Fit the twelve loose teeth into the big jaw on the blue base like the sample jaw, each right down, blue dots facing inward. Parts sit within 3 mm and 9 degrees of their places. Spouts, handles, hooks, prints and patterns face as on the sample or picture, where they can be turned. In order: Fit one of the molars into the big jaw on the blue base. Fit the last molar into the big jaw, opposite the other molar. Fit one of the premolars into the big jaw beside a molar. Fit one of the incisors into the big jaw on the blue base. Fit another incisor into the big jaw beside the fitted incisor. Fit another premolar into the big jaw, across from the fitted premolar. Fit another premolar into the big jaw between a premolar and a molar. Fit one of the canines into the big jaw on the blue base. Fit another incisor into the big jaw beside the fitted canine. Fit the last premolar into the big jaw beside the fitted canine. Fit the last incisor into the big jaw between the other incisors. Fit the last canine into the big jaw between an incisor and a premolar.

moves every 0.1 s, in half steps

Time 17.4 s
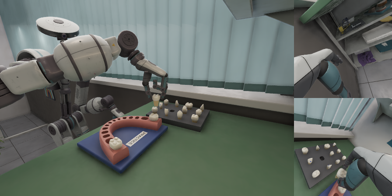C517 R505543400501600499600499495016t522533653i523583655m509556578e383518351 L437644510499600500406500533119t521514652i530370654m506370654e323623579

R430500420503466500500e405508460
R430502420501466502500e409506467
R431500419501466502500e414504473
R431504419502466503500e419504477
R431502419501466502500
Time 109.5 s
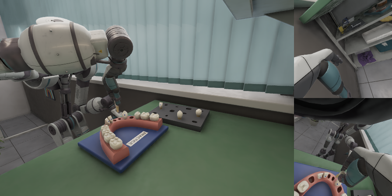C517 R463545395515599503444506583001t523543653i525574654m509556578e369501346 L437644510499600500406499533119t521514652i530370654m506370654e323623579

R503518498506502501500
R506536495510504500500
R506544495509504499500
R503534498
R500526500
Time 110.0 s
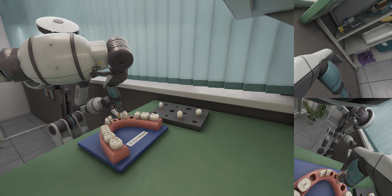C517 R464554394515598508446501584001t523543653i525574654m509556578e368505345 L437644509499600500406499533119t521514652i530370654m506370654e323623579

R498522501e500502500
R498520501t501513496
R500520500
R500522500
R500522500500502500500
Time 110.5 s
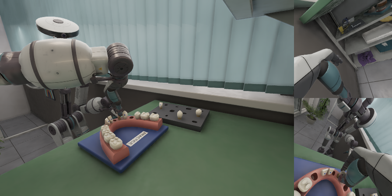C517 R464558395516598508446502584001t522543653i524574654m509556578e368506345 L437644510499600500406500533119t521514652i530370654m506370654e323623579

R500528500
R502530499
R502528499
R500528500
R500522500t501512496
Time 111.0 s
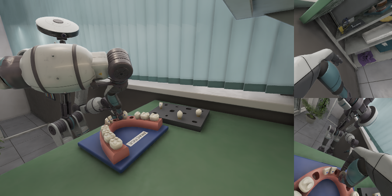C517 R463562395516598508447502585001t522543653i524573654m509556578e367508345 L437644510499600500406500533119t521514652i530370654m506370654e323623579

hold
hold
hold
R502514499501500502500t501510498i501492498
R502508499t500503499i500497499
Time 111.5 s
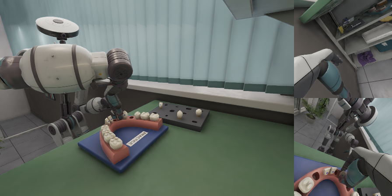C517 R463562395516598508447502585002t521542653i524573654m509556578e367509345 L437644510499600500406499533119t521514652i530370654m506370654e322623579

R502504499t500499500i500501500
R503500500e500492500
R503492500t500499500i500501500
R500484500t500499500i500501500
R500464500t500497500i500503500
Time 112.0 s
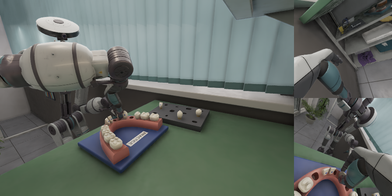C517 R464560395515598508447501585004t521541653i524575654m509556578e367507345 L437644510499600500406500533119t521514652i530370654m506370654e323623579

R503450500500502500500t500492500i499507500m500499503
R511460502500510500500t500492500i499507500m500500505
R524480505500518503500i499506500m500501509
R547492508500524503500i499503501m500500507e527488510
R573494512500528500500e542486517
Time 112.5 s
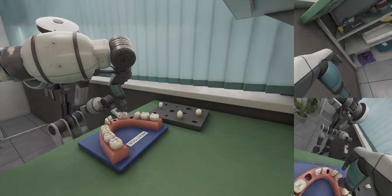C517 R469552395515599506457501590017t521533653i523584654m509556586e370504346 L437644510500600500406500533119t521514652i530370654m506370654e323623579

R595498515500532500500m500500503e559490524
R607500519500532500500t500499501m500500503e572494532
R614502518500532500500e579496537
R616500520499532498500m500500502e579494541
R614504518499530498500m500500502e577496545
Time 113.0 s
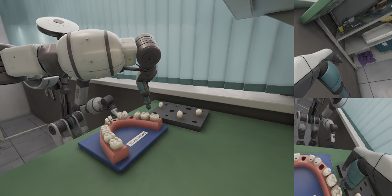C517 R499551400514599502486500599018t521532654i523584655m509555591e389502355 L437644510500600500406500533119t521514652i530370654m506370654e323623579

R613502520499530498500e577498548
R614500518499532498500m500499502e576496554
R614502518499532498500e577498558
R614500518499532498500e577496565
R614504518499532498500e579498571
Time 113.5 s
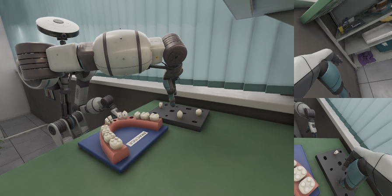C517 R529551405513599498514500599017t521532654i523584655m509554593e410501370 L437644510500600500406500533119t521514652i530370654m506370654e323623579

R614502518499532498500e579500581
R613502520499532498500i500501500e580502590
R607506519499532498500e576506598
R595516515499532498500e568512594
R570522511499528498500e542512568
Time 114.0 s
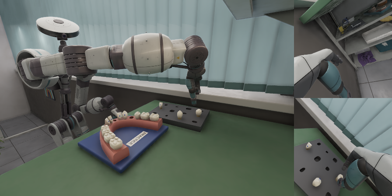C517 R553553409511599496539500592018t521532654i523585655m509554593e431503395 L437644510499600500406499533119t521514652i530370654m506370654e323623579

R544524506498524497500
R522516499498516497500
hold
hold
hold
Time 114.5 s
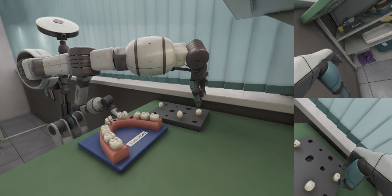C517 R559556409511599493549500587018t521532654i523585655m509554593e434504400 L437644509500600500406500533119t521514652i530370654m506370654e323623579

hold
hold
hold
R500502500
hold
hold
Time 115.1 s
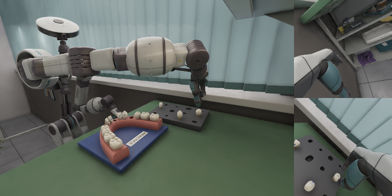C517 R560556410512599493549500587018t521532654i523585655m509554593e434504400 L437644510499600500406500533119t521514652i530370654m506370654e323623579

hold
R502508499
R505518496
R505536496500498500500
R502546499
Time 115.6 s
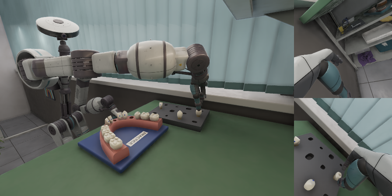C517 R560561409512599493549500587018t521532654i523585655m509554593e435506401 L437644510499600500406500533119t521514652i530370654m506370654e323623579

R500544500
R500528500
R499512498
hold
hold
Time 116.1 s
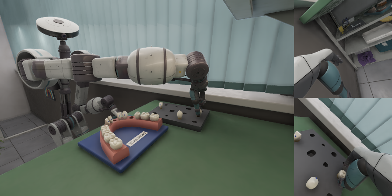C517 R560566409512599493549500587018t521532654i523585655m509554593e435510400 L437644510499600500406500533119t521514652i530370654m506370654e323623579

hold
Rt500503500i500497500
Rt501506500i501494500
Ri501493500
Rt500506500i501493500
Rt500505498i500494498
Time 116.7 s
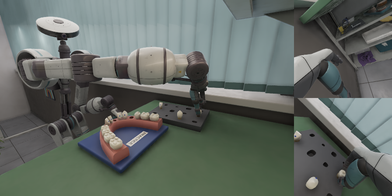C517 R560566409512599493549500587012t521535654i523581656m509554593e435510400 L437644510499600500406500533119t521514652i530370654m506370654e323623579

Rt501513496i502487496m500500497
Rt502521493i503480493m500499496
Rt502522493i504479493
R500496500m500500496
R500486500m500500496
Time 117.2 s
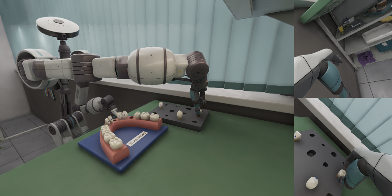C517 R560566409512599493549500587009t522537653i524580655m509554588e435510400 L437644510499600500406499533119t521514652i530370654m506370654e323623579

R500472500i503478493m500500496
R500452500m500500496
R498438501
R490432500500496500500m500500496e495460496
R476438498500490500500e484460482
